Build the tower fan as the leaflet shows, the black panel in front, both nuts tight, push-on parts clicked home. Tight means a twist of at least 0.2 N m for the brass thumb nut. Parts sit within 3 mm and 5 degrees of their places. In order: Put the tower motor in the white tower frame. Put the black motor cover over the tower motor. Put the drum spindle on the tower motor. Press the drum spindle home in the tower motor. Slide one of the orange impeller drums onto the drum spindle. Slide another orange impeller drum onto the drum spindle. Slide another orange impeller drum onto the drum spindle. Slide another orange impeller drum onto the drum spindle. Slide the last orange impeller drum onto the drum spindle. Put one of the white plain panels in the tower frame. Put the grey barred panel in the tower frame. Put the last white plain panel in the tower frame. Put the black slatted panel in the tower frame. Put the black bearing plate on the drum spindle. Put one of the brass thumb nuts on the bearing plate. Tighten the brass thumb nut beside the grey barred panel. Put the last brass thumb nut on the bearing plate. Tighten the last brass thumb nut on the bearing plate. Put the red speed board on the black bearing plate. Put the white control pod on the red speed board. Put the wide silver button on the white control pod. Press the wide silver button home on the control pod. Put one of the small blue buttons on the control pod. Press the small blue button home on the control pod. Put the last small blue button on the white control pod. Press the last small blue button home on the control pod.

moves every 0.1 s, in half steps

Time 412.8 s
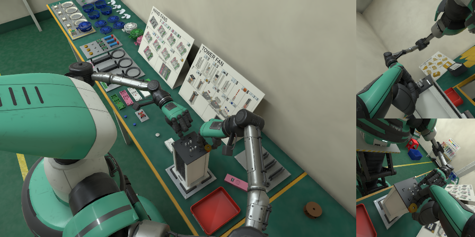C552 R518684360500600499419501558012t507533624i524563626m506559626r490540566l479539559e527639269 L495686371539570440462571559000t521456580i518455624m506457575r490460566l478461560e391671443

R498500492499596502500t509507499i499494498m500497498r500500499 Li503513493
R497498493499596502500t509513497i498491497m500494497r500500497l500501498 L501510498i502511494
R498498496499596502500t509516495i498489496m499492496l501500497e475478439 Li503512494
R499500497502594501500r500500497l501500497 Li502511495
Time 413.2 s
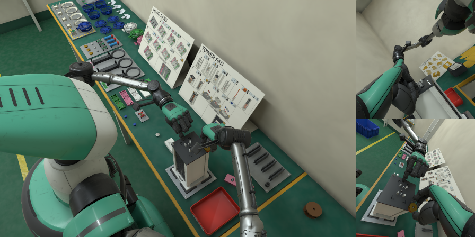C552 R518684359499600498477501597010t508535624i524563626m506558625r490540564l479539557e523636255 L495686371538571440462571559000t521456580i518456623m506457575r490460566l478461560e391671443

R501498498502592501500r500500497l501500497 L502510501
R501498498500592500500t508514496r500500497 Li502511495
R504498498500592500500e493468507
R504498498500594500500i498488496m500495498r500500497l500500498 Li502510495
